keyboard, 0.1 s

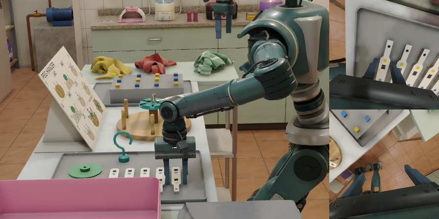R 225 422 2186, 0 100 0, 43 0 91, 110. L 13 679 1390, 1 100 0, -100 1 1, 36. Base. Camera 697, -1 32 95, 100 3 0

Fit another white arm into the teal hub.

L> x36
